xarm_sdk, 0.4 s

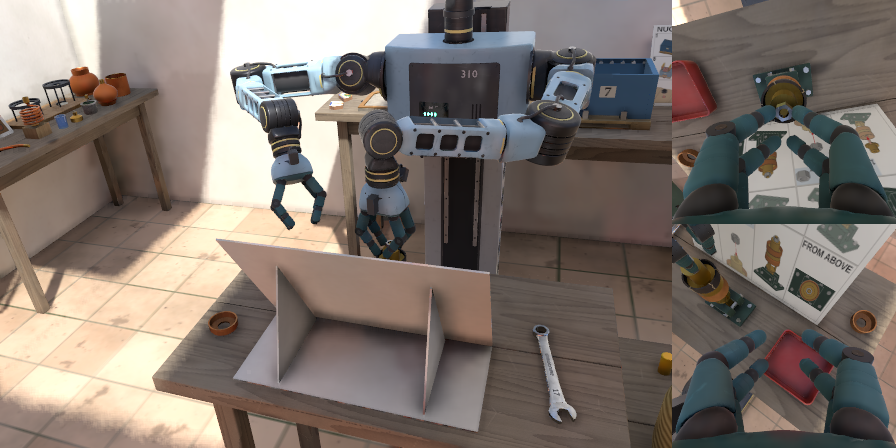R 449 -247 958, 47 33 -82, 58 -82 0, 36, tips 19 -26 131, 19 26 131, -19 26 131, -19 -26 131. L 497 -58 948, -1 0 -100, 20 98 0, 15, tips 19 15 131, 19 -16 131, -19 -11 129, -19 11 129. Base. Camera 1336 197 1503, -80 -34 -50, -34 94 -9
right.set_servo_cartesian([449.4, -247.1, 957.7, 180.0, -35.2, 35.2])
right.set_gripper_position(274)
right.move_thumb(18.6, -26.0, 131.3)
right.move_index(18.6, 26.2, 131.3)
right.move_middle(-18.6, 25.8, 131.3)
right.move_ring(-18.6, -26.2, 131.3)
left.set_servo_cartesian([497.0, -58.1, 947.8, -179.9, -0.4, 168.3])
left.set_gripper_position(114)
left.move_thumb(18.8, 15.2, 131.2)
left.move_index(18.6, -16.0, 131.3)
left.move_middle(-18.6, -10.7, 129.3)
left.move_ring(-18.6, 10.8, 129.3)
base.move(0.0, 0.0, 0.0)

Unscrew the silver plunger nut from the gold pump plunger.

right.set_servo_cartesian([449.5, -247.3, 957.6, 180.0, -35.1, 35.2])
right.move_index(18.6, 25.8, 131.3)
right.move_middle(-18.6, 25.9, 131.3)
right.move_ring(-18.6, -25.7, 131.3)
left.set_servo_cartesian([488.1, -69.9, 947.6, -179.8, -0.1, 122.7])
left.set_gripper_position(189)
left.move_thumb(18.8, 20.3, 131.2)
left.move_index(18.6, -21.1, 131.3)
left.move_middle(-18.6, -16.3, 129.8)
left.move_ring(-18.6, 16.5, 129.8)
base.move(0.0, 0.1, 0.0)
